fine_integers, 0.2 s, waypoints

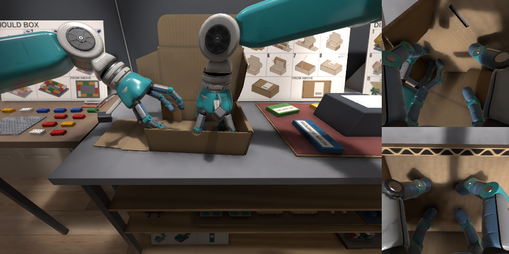R 457 -55 13, 0 -1 -100, 74 67 -1, 47, tips 0 -33 121, 27 0 121, 0 27 120, -27 0 121. L 468 61 55, -3 -70 -71, 4 71 -70, 81, tips 0 47 123, 46 0 123, 0 -47 123, -46 0 123. Base. Head 0 36. Camera 162 0 241, 81 0 -58, 0 -100 0
45714,-5457,1279,12801,28674,-193,4684,0,-3326,12140,2666,0,12059,0,2699,12048,-2655,0,12090,46792,6117,5539,-784,-28942,11830,8065,0,4706,12328,4647,0,12312,0,-4699,12315,-4580,0,12338,0,0,0,12,6200

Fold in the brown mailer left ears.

45738,-5556,-232,12822,28654,-61,5315,0,-3269,12246,3284,0,12264,0,3337,12252,-3263,0,12294,47134,4814,5421,-769,-28905,11919,8111,0,4722,12328,4847,0,12312,0,-4733,12316,-4773,0,12382,22,-1,0,22,6189
